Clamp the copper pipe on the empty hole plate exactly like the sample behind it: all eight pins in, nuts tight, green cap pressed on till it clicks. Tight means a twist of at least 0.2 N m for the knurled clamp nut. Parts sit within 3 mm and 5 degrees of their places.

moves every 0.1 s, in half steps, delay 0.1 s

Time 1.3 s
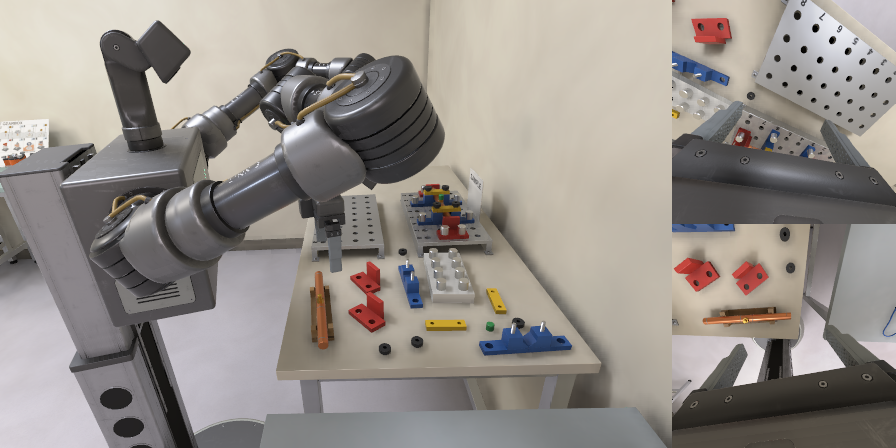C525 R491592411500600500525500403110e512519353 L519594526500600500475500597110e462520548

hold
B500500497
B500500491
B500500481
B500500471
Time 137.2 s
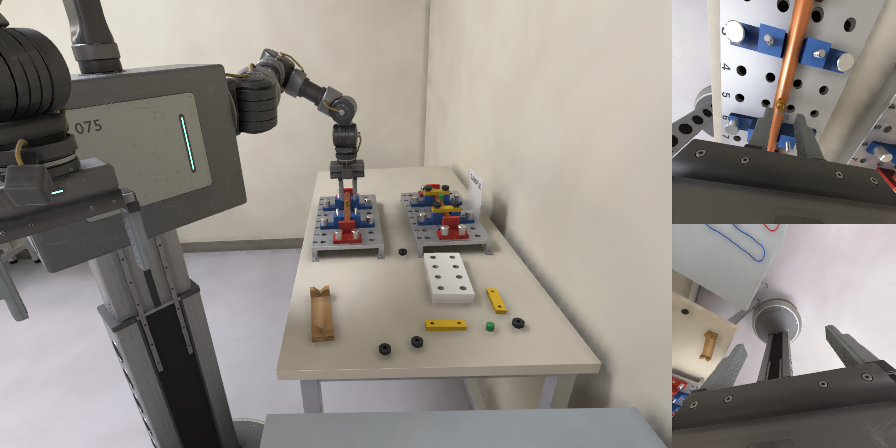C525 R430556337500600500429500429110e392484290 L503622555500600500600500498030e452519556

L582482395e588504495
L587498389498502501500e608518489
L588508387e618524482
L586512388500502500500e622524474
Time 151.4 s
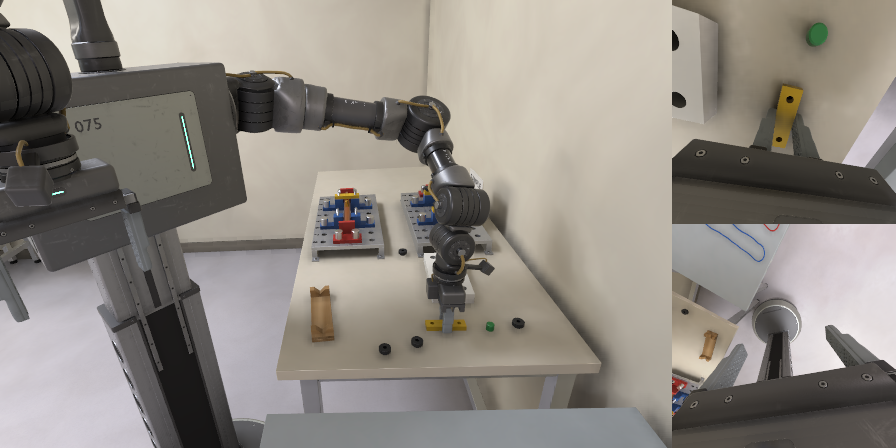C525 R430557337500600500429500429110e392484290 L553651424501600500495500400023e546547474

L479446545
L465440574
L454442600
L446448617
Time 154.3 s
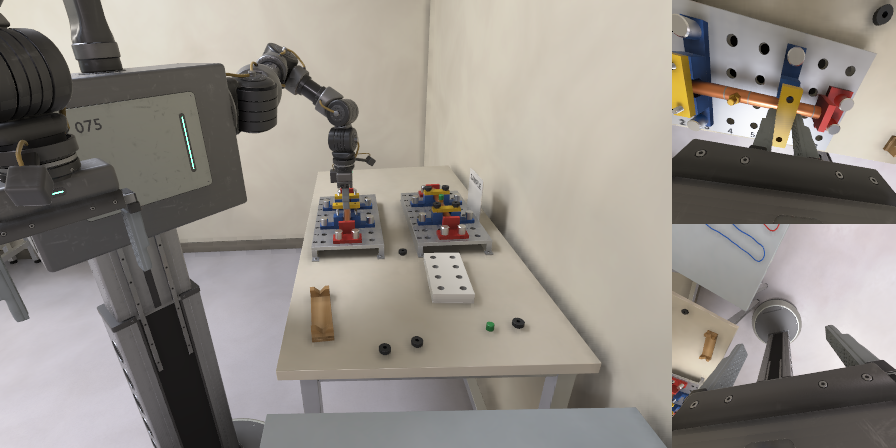C525 R430556337500600500429500429110e392484290 L500623540500600500498500400023e455516555

L500512500
L500512500
L500512500
L500512500
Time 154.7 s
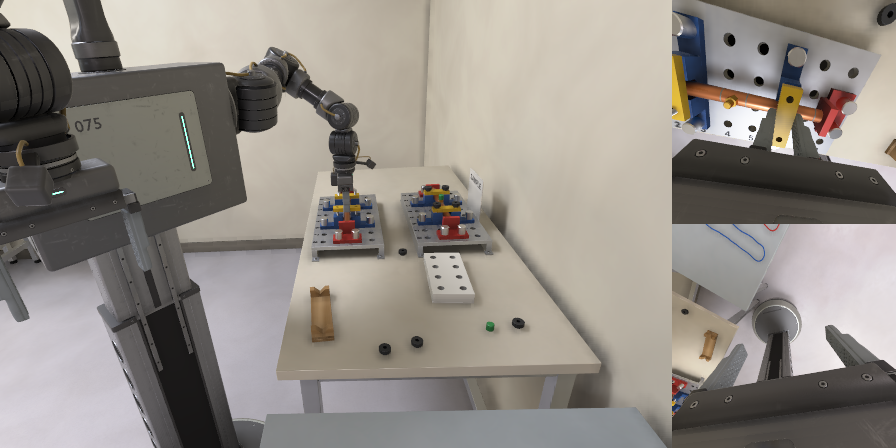C525 R430557337500600500429500429110e392484290 L500626540500600500499500400023e455518556

L500510500
L500510500
L500512500
L500512500
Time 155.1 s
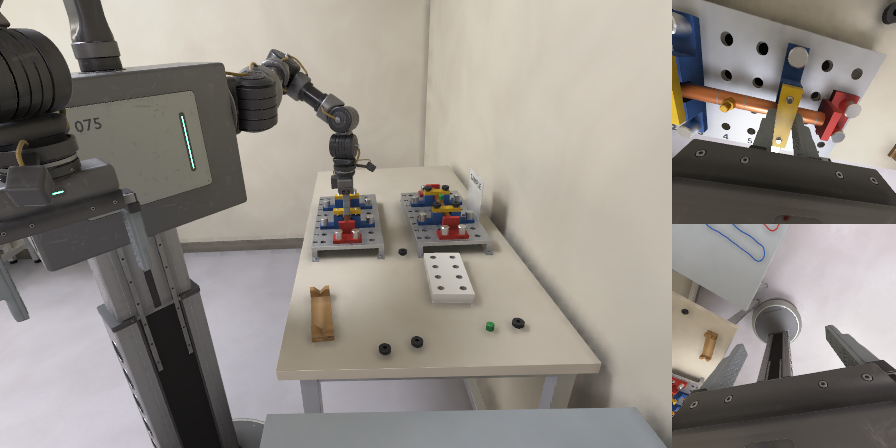C525 R430557337500600500429500429110e392484290 L500628540500600500499500400023e456520556

L500508500
L500504500
hold
hold
L500500500500500500514
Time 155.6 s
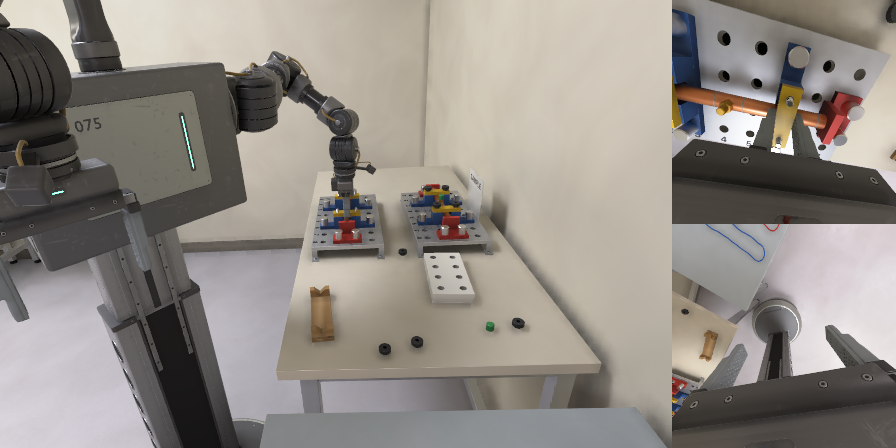C525 R430556337500600500429500429110e392484290 L500630540500600500499500400023e456521556

L500500500500500500509
hold
hold
L498494501
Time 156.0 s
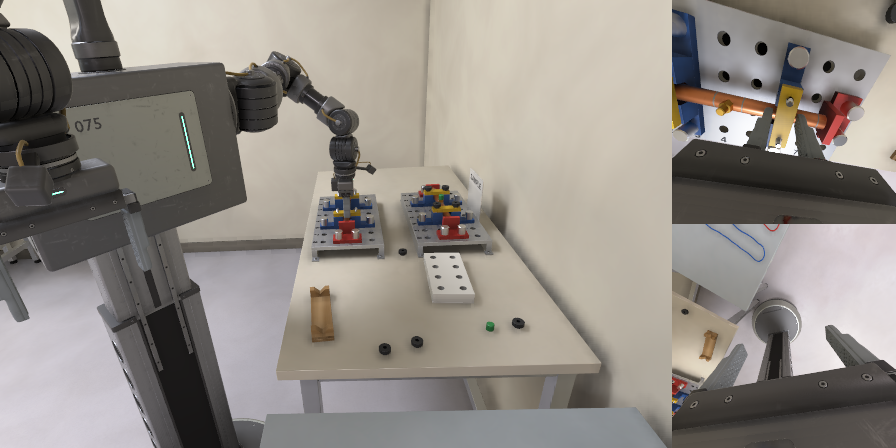C525 R430557337500600500429500429110e392484290 L500630540500600500499500400032e456521556

L498476501
L502458496500498500508
L513442487500490500500e502464496
L534446472500480500500e524474496
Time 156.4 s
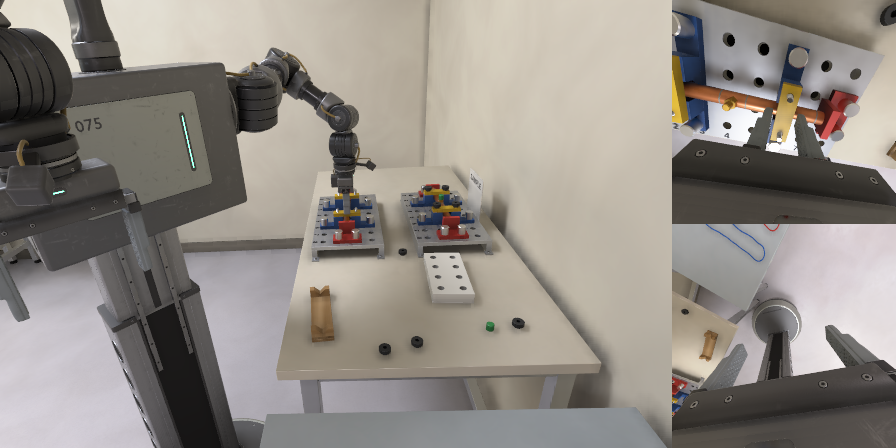C525 R430556337500600500429500429110e392484290 L500627540500600500499500400032e455518556

L562470452500468500500e560496496
L586502434500454500500e603520492
L600530422498436501500e623544486
L605548419500424500500e630556476
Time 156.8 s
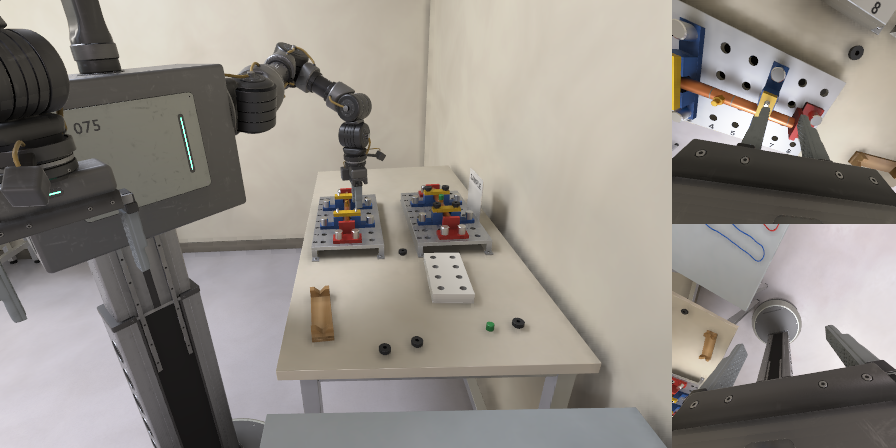C525 R430556337500600500429500429110e392484290 L511619531500600500521500402040e466516555

L601560421500422500500
L593566424500426500500
L580572435500442500500
L564572448502458499500
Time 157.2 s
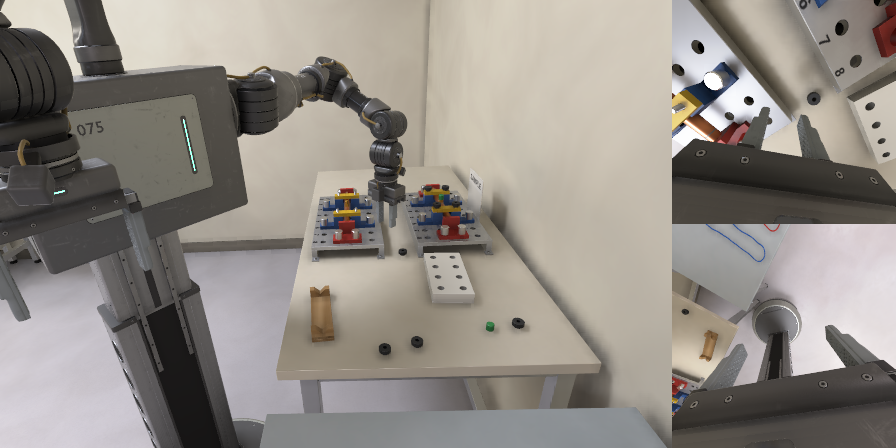C525 R430556337500600500429500429110e391484290 L532631515500600500568500426040e493527548

L541560471502474499500
L518544488499486498500
L503522498499494498500
hold
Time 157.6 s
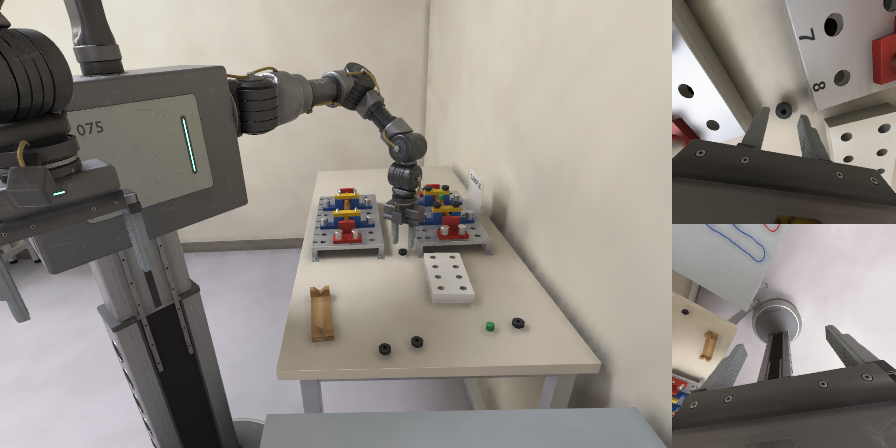C525 R431557337500600500429500429110e391484290 L542644507500600500582501443040e510531538

hold
hold
hold
hold
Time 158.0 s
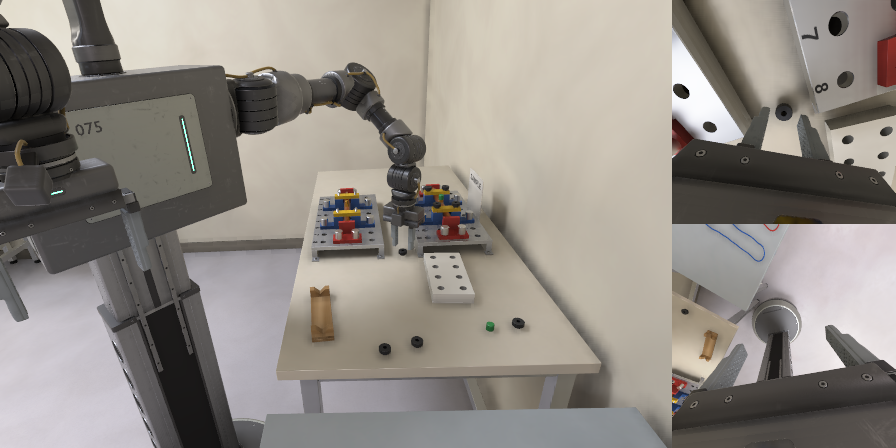C525 R430556337500600500429500429110e391484290 L541644507500600500582500443040e510531538

L498510501
L498522501
L498528501
L500524500e523496485
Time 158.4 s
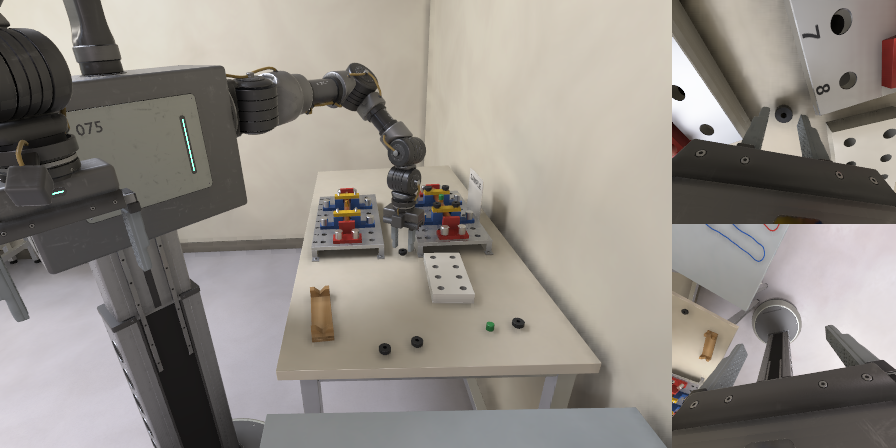C525 R430556337500600500429500429110e391484290 L541647508500600500582500443040e511532537

L499516498
L499506498
hold
L500498500500500500460
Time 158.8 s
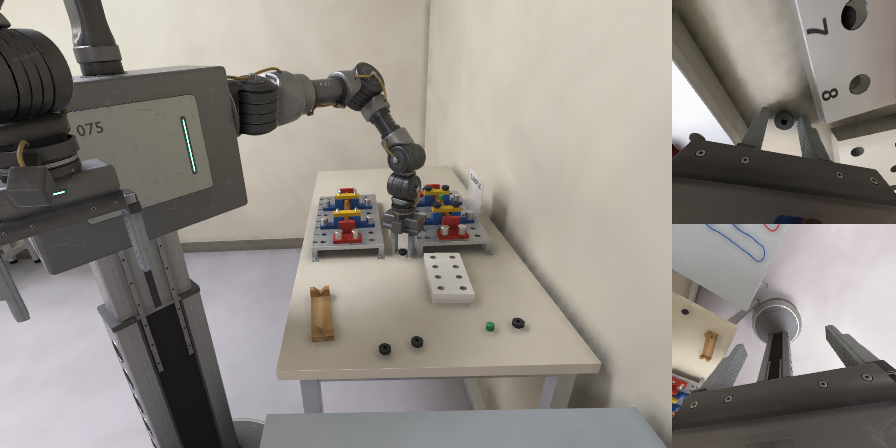C525 R430557337500600500429500429110e391485290 L541650507500600500582500443040e514531534

hold
hold
hold
hold
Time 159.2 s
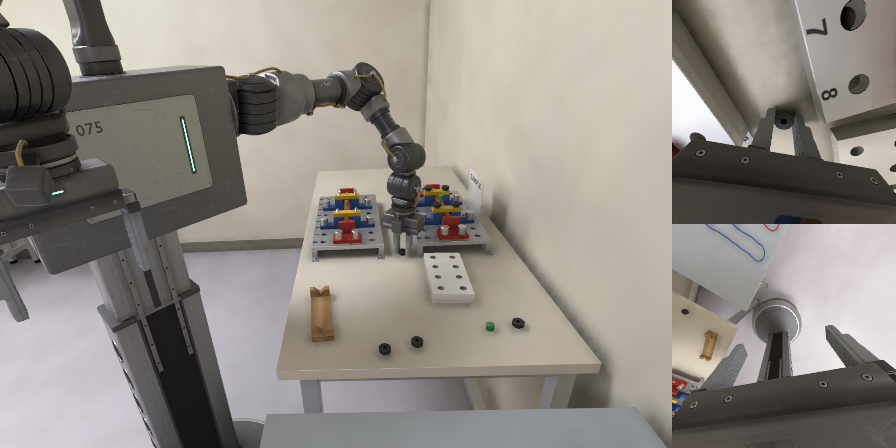C525 R430556337500600500429500429110e391485290 L541650507500600500582500443025e514531534

hold
L499482506500488500500
L496460515500474500500
L489440538500452500500
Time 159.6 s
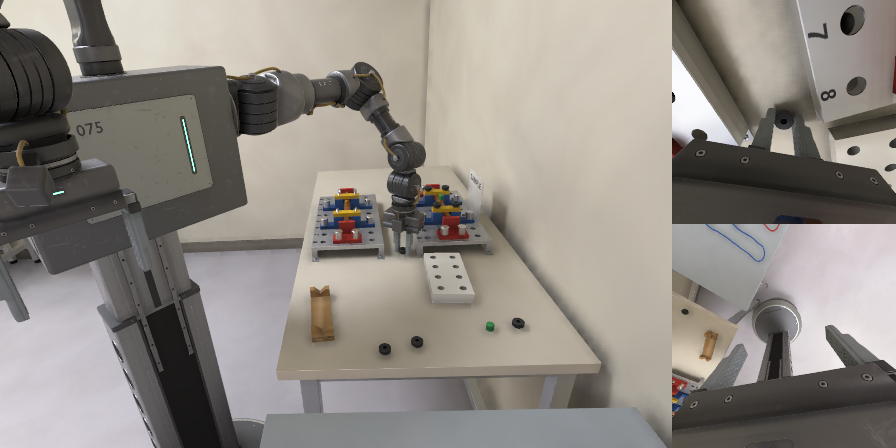C525 R430557337500600500429500429110e391485290 L541648508500600500585500448024e514531535

L483432564500432500500e420484553
L478436579500416500500e410486552
L476450580500408500500e421490540
L477462578500404500500e430492532
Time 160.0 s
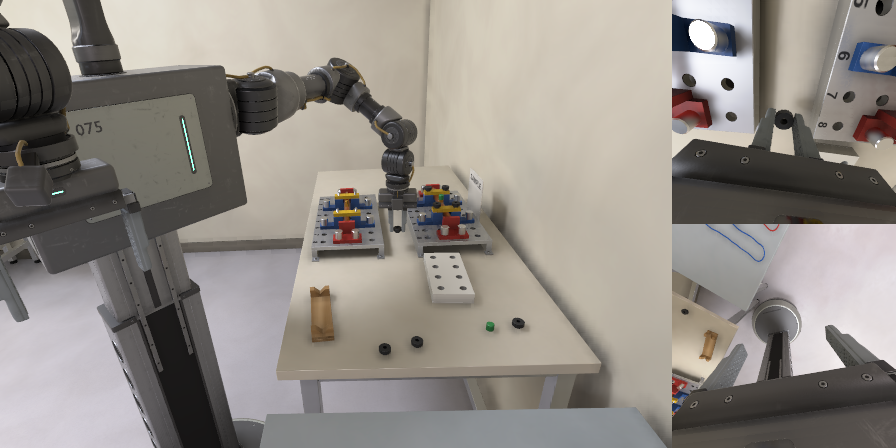C525 R430557337500600500429500429110e391484290 L538635521501600500600499495024e499528545

L479470569500404500500e438494526
L476476566501404502500e447498521
L475478560501406502500e452500518
L474480558500406500500e451504513
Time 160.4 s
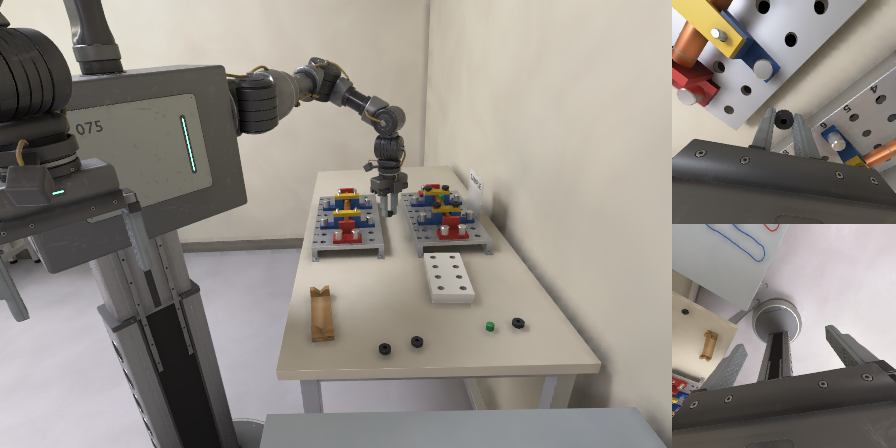C525 R430557337500600500429500429110e391484290 L533629535500600500581500559024e486526551

L475482557500406500500e452506518
L474484558500404500500
L471484558500404500500
L469482559500406500500
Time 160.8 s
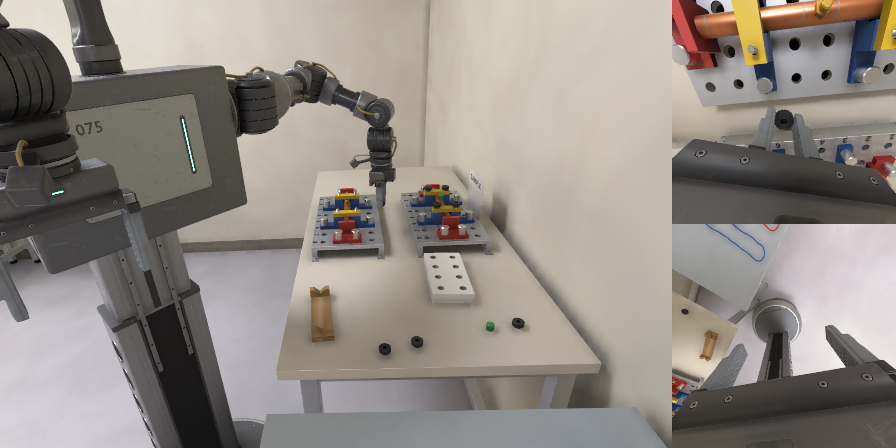C525 R430556337500600500429500429110e391485290 L528625547500600500526500597024e476527554

Re500500500 L464482562500404500500e461488507
L459482568500404500500e458486506
L451482575500408500500e456480505
L443484584500412500500e459478503
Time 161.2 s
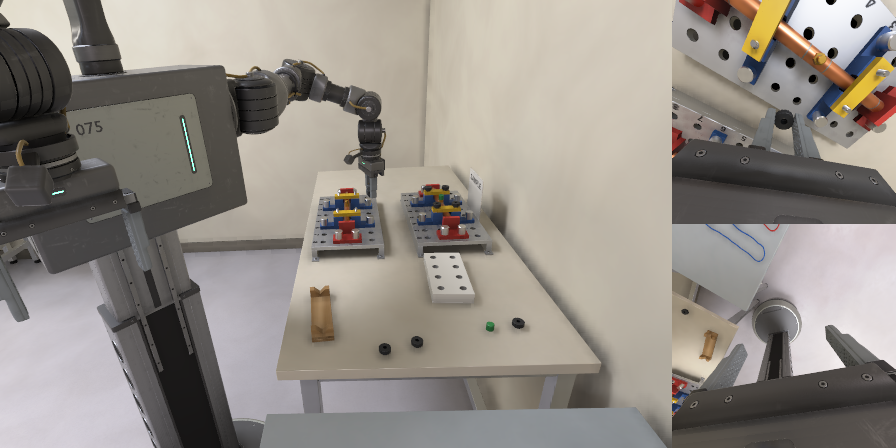C525 R430556337500600500429500429110e391484290 L520622560500600500460500592024e467526555

L438488587501418502500e459488503
L450502566502440499500
L467516544502462499500
L484512520500482500500
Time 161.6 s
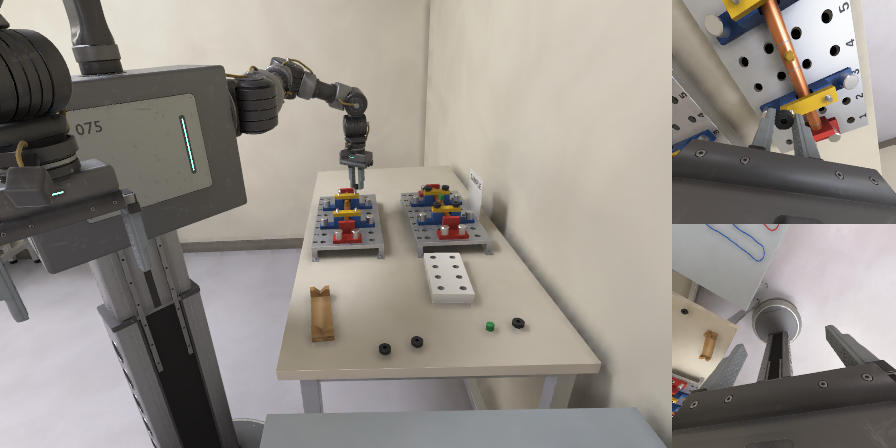C525 R430557337500600500429500429110e391485290 L509621575500600500420500560024e459524556

hold
hold
hold
hold
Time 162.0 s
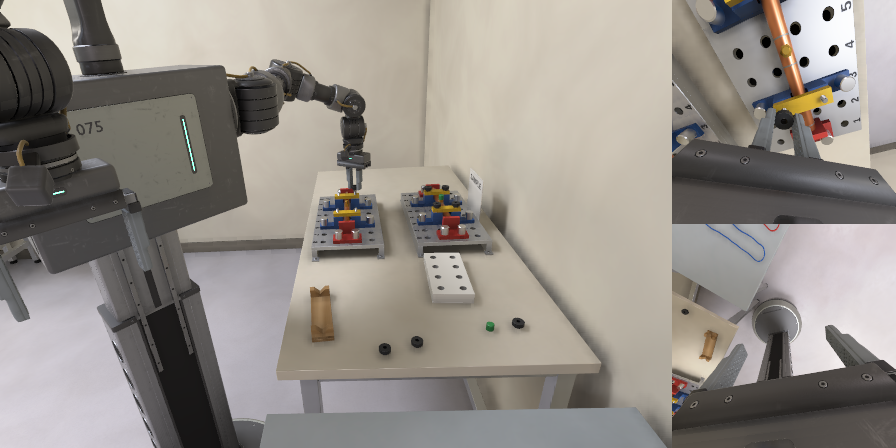C525 R430557337500600500429500429110e391484290 L508622577500600500417500556024e458526556

hold
hold
L500504500
L500510500
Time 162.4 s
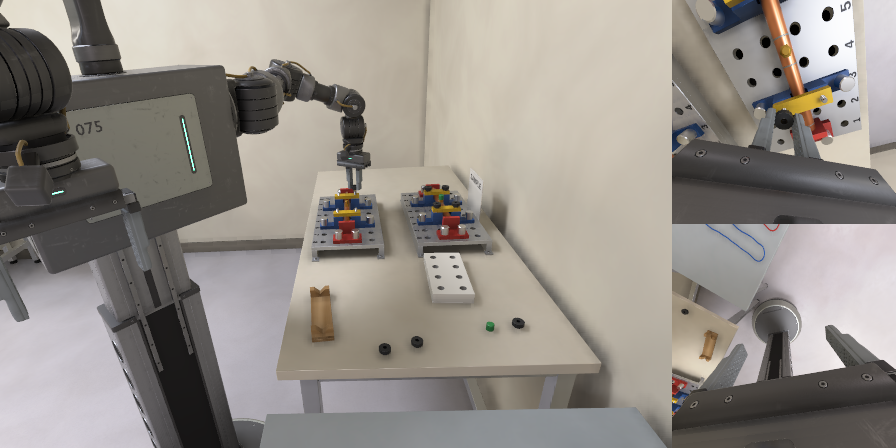C525 R430556337500600500429500429110e391484290 L508622577500600500417500556024e458526556

L500512500
L500512500
L499512498
L499512498
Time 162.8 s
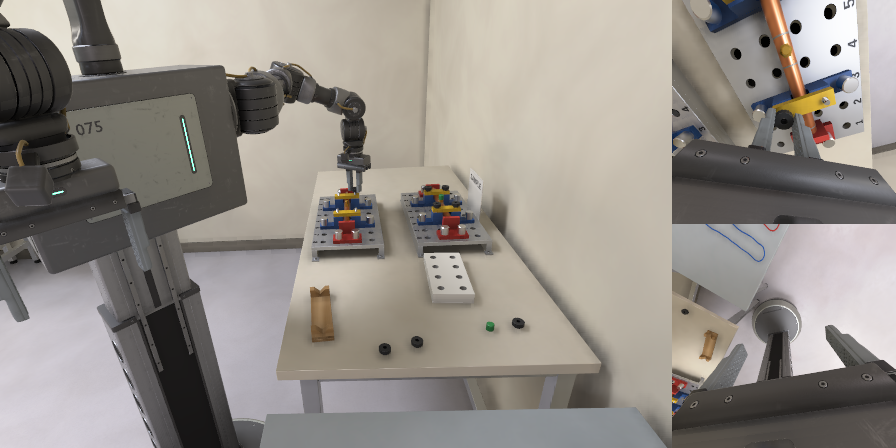C525 R430556337500600500429500429110e391484290 L508625577500600499418500557024e458527556

hold
hold
L500500500
hold
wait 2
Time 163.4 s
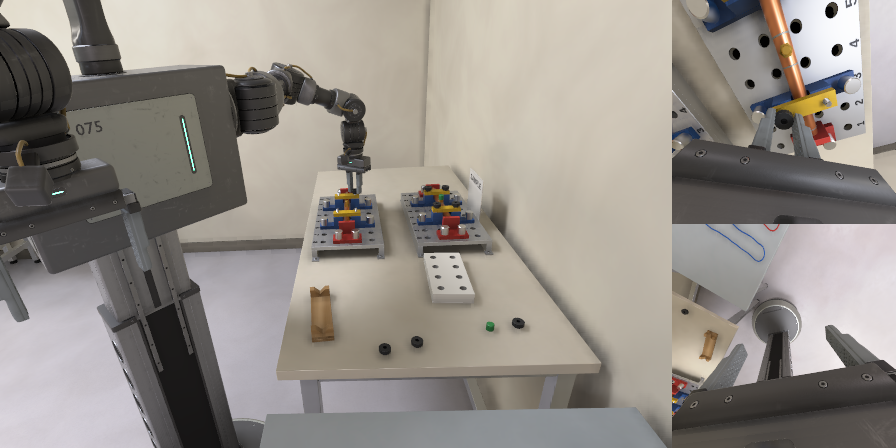C525 R430557337500600500429500429110e391484290 L508625577500600500418500557024e458528556

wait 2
L500500500500538500500
L500500500500578500500
L500500500500608500500
L500500500500620500500
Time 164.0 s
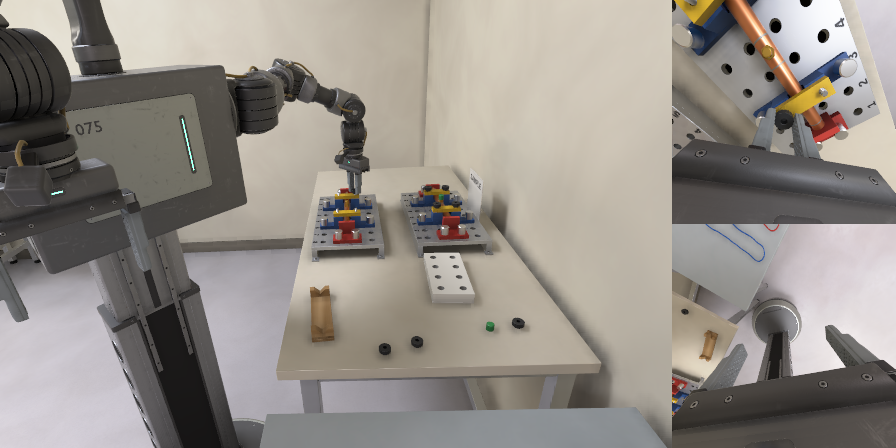C525 R430556337500600500429500429110e391484290 L508626577500600500435500576024e459526556

L500500500500626500500
L500500500500626500500
L502500499500626500500
L501500497500628500500
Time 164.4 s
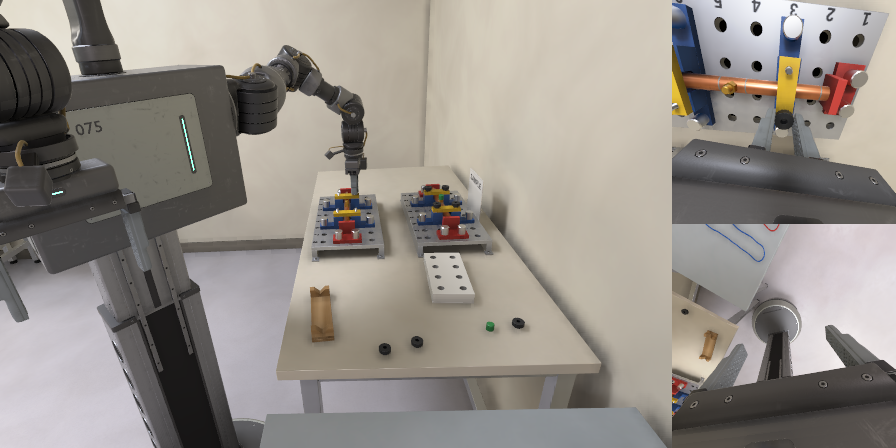C525 R430557337500600500429500429110e391484290 L508626577500600500526500596024e464518555

L501500497500626500500
L499500498500628500500
L499500498500626500500
L499500498500628500500
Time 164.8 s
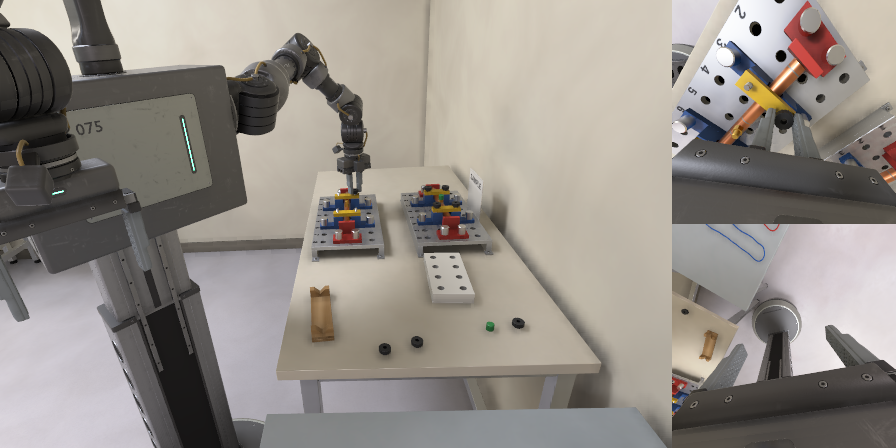C525 R430556337500600500429500429110e391484290 L508626577500600500592500540024e470511553

L499500498500626500500
L499500498500626500500
L499500498500628500500e536482486
L499500498500626500500
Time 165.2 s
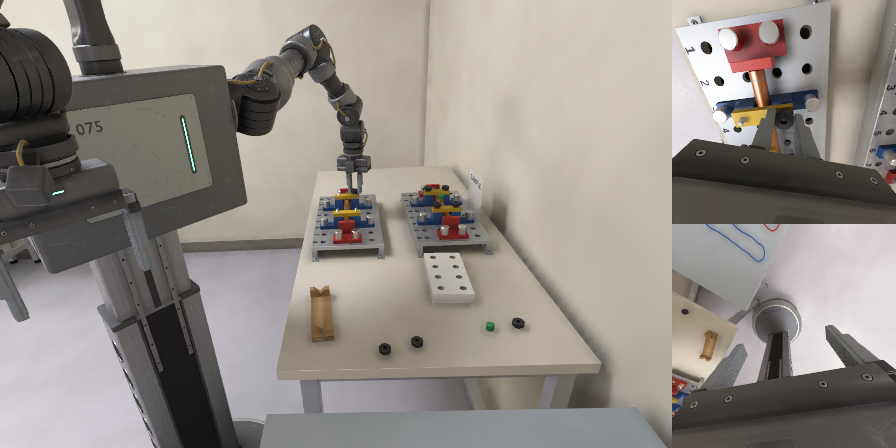C525 R430556337500600500429500429110e391484290 L508626577500600500593500463024e479505550

L499500498500628500500
L499500498500628500500
L499500498500628500500
L499500498500628500500
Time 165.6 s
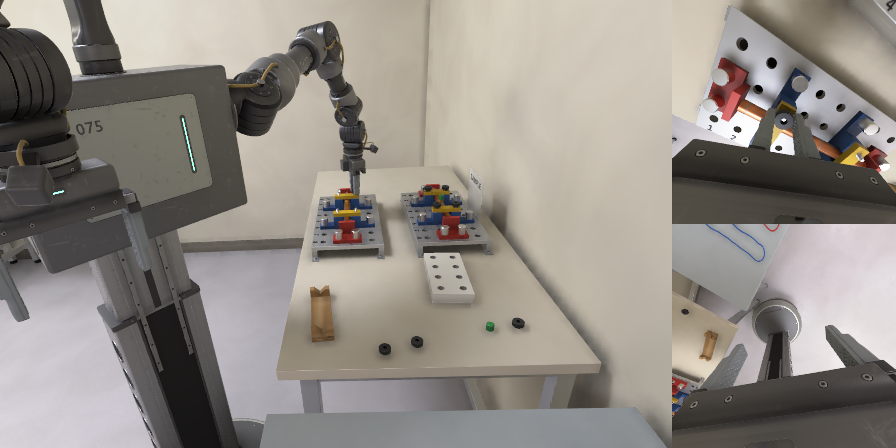C525 R430556337500600500429500429110e391484290 L508626577500600500518500402024e487502546

L499500498500626500500e540498481
L499500498501624502500
L499500498501608502500
L500500500498582501514
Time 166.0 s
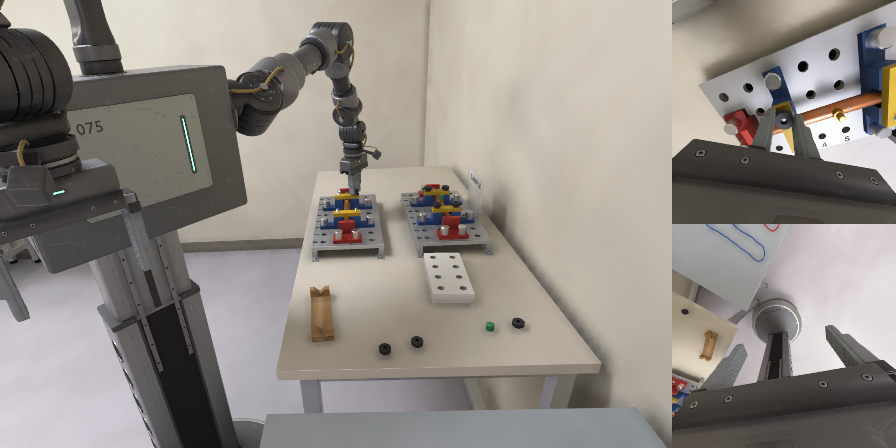C525 R430557337500600500429500429110e391484290 L508626577500600500443500418024e496502542

L500500500498520501509
L498500501500458500500e481498510
L500498500502410499500
L498498501500388500500
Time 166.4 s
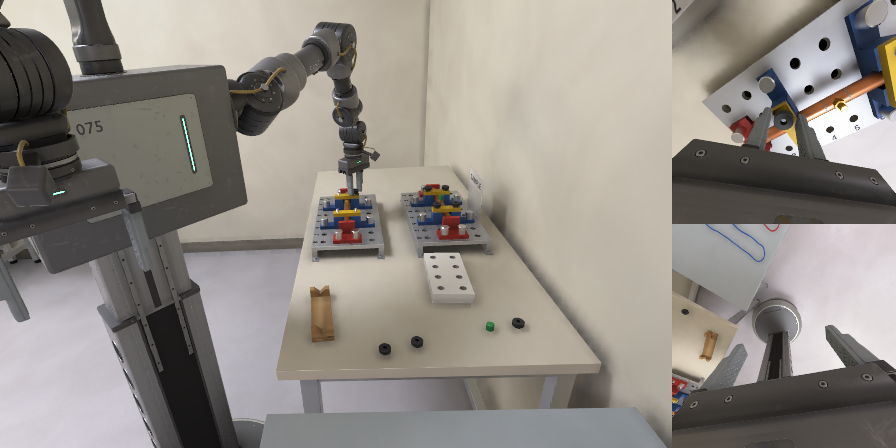C525 R430556337500600500429500429110e391484290 L508626577500600500434500425033e497502542

L500498500500378500500
L500500500500380500500
L500500500500376500500e456506520
L500500500500376500500
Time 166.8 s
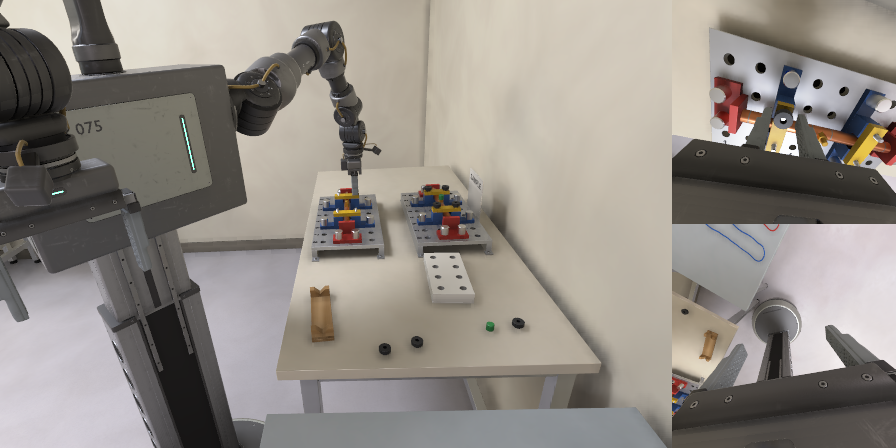C525 R430557337500600500429500429110e391484290 L508626577500600500513500401033e490502545

L500500500500378500500
L498500501500380500500
L500500500500378500500
L500500500501378502500e458520516
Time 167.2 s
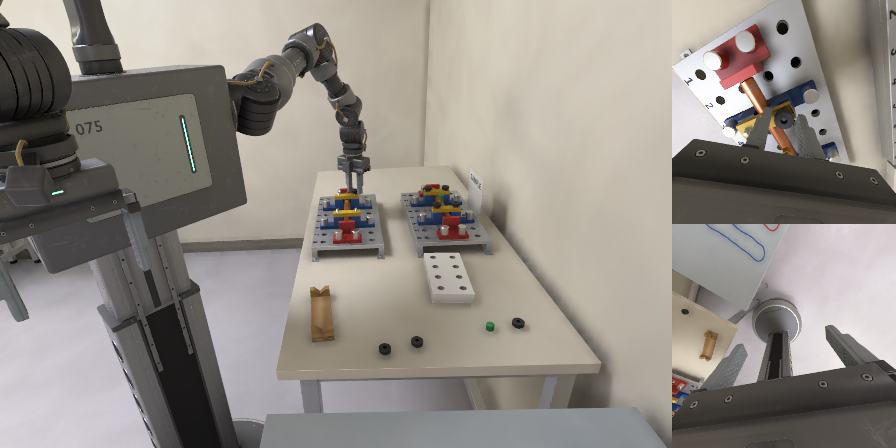C525 R430556337500600500429500429110e391484290 L508626577501600500584499445033e481504549

L502498499500376500500
L500500500500376500500
L498500501500376500500
L500500500500380500500
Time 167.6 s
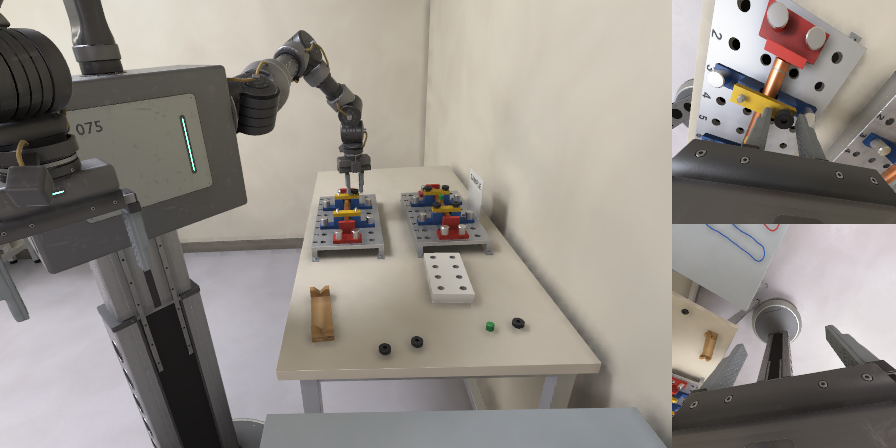C525 R430556337500600500429500429110e391484290 L508626577500600500596500529033e472509552

L502500499500378500500
L500500500498378501500
L500500500498378501500
L499500498500378500500
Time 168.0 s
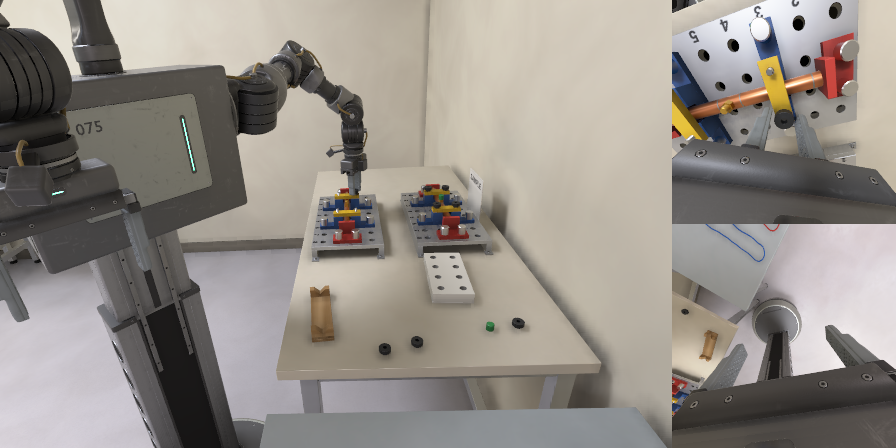C525 R430557337500600500429500429110e391484290 L508626577500600500540500592033e466515554

L500500500500378500500
L500500500500380500500
L500500500500390500500
L499500498500404500500
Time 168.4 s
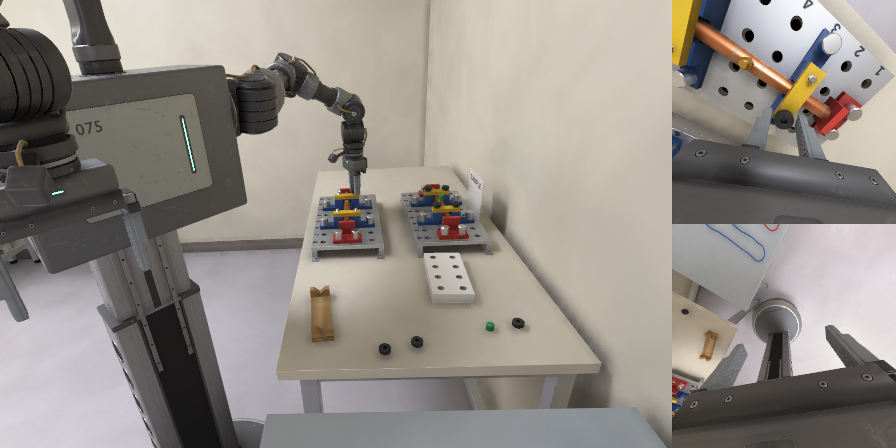C525 R430556337500600500429500429110e391484290 L508626577500600500457500590033e461522556

L500500500500440500500
L500500500
hold
hold
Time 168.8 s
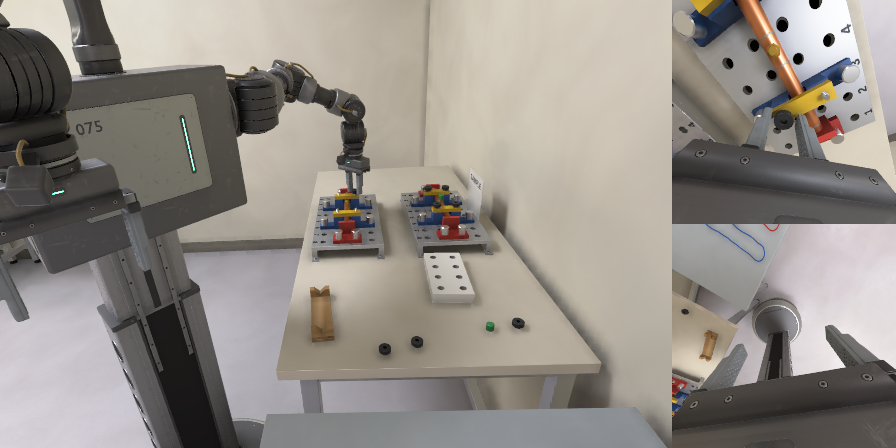C525 R430556337500600500429500429110e391484290 L508626577500600500428500570033e459526556

hold
L500500500500538500466
L500500500500580500500
L498498501500608500500
L499500498500620500500
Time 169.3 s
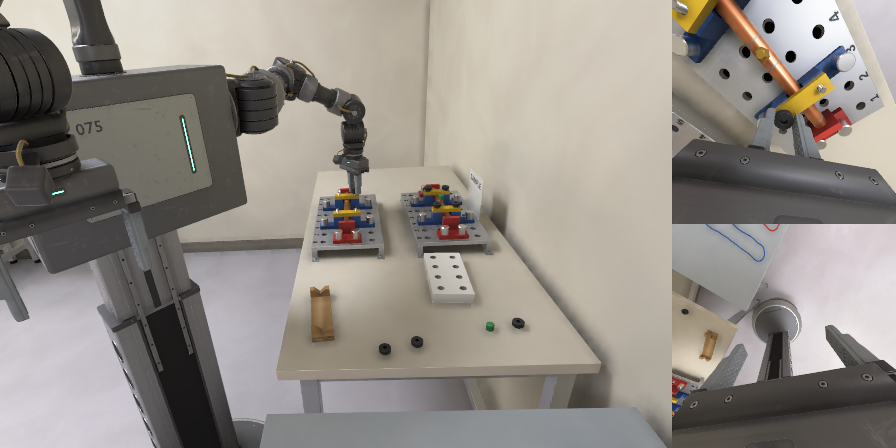C525 R430556337500600500429500429110e391484290 L508626577500600500441500581025e460524556

L499500498500626500500
L499500498500628500500
L499500498500626500500
L499498498500628500500e531470492
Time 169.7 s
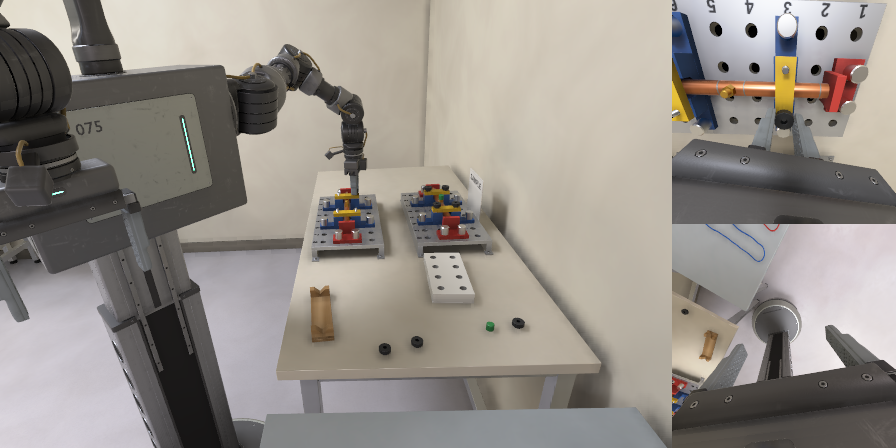C525 R430557337500600500429500429110e391484290 L508626577500600500532500595024e465516555

L499498498500626500500
L499498498500628500500
L499498498500626500500
L499498498500626500500
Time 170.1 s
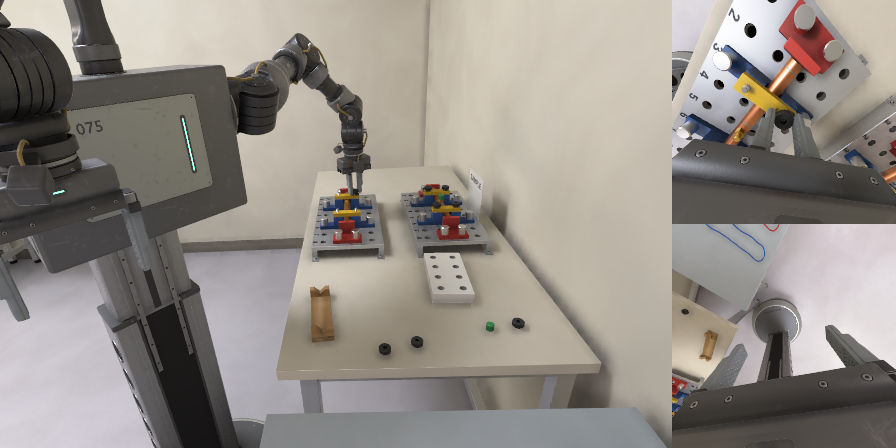C525 R430556337500600500429500429110e391484290 L508626577500600500594500534024e472510553

L499498498500626500500
L499498498500628500500
L500498500500628500500
L500498500500628500500e538488485
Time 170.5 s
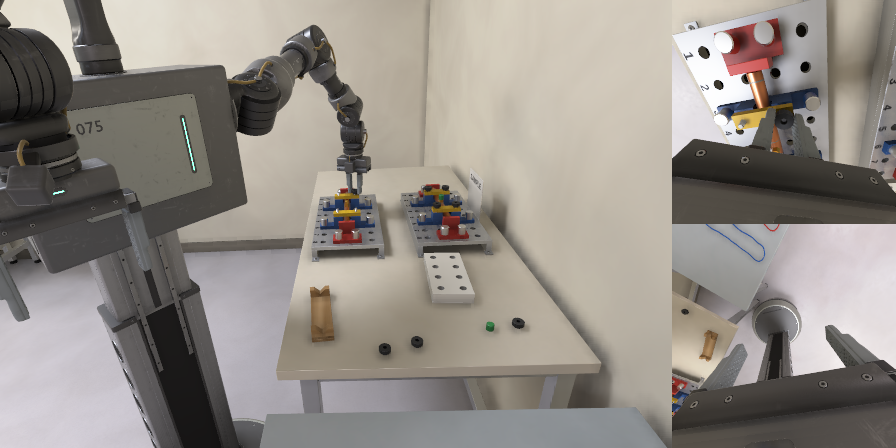C525 R430556337500600500429500429110e391484290 L508626577500600500591500458024e480505549

L499498498500626500500
L499498498500626500500
L500498500500626500500
L500498500500626500500
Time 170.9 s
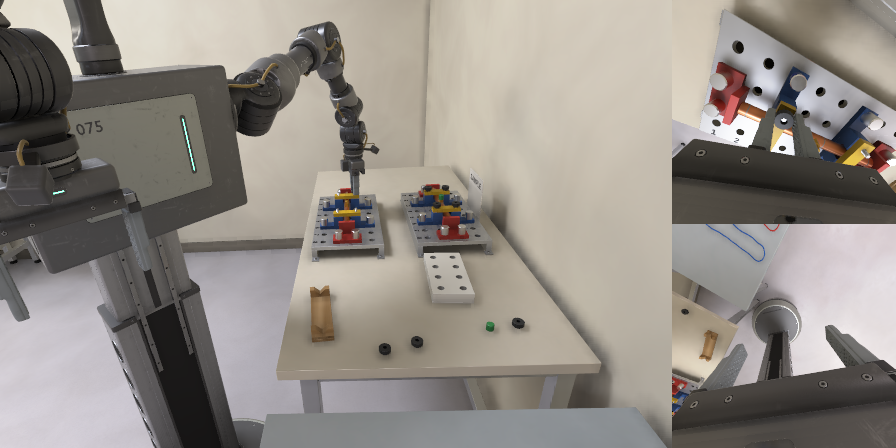C525 R430556337500600500429500429110e391484290 L508626577500600500512500401024e488502546

L499498498500626500500
L499498498500622500500
L499498498500610500500e529504486
L499498498500582500515
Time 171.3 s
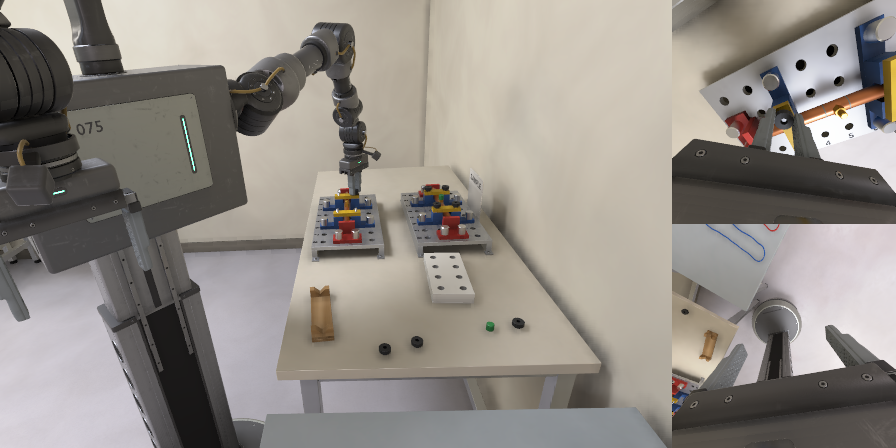C525 R430556337500600500429500429110e391484290 L508626577500600500430500429024e498503541

L499498498500522500509
L499498498500456500500
L500500500500408500500
L500500500500388500500
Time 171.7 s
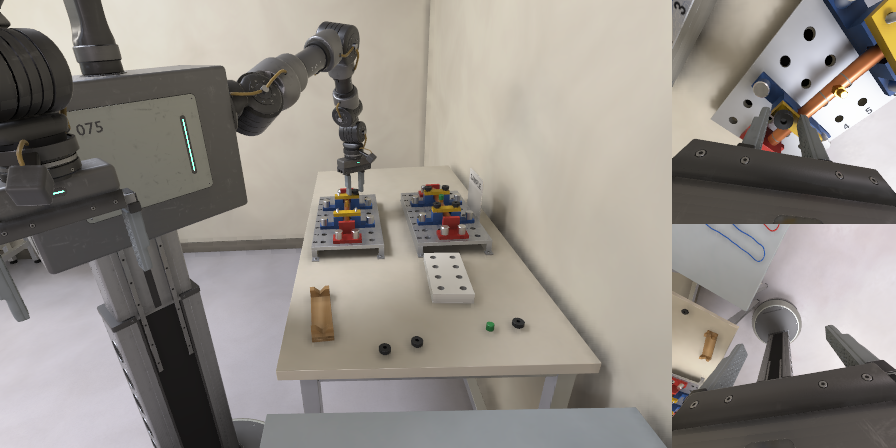C525 R430556337500600500429500429110e391484290 L508626577500600500417500444036e499503541

L500500500500380500500
L498500501500378500500e452500522
L500500500500378500500
L500498500500378500500
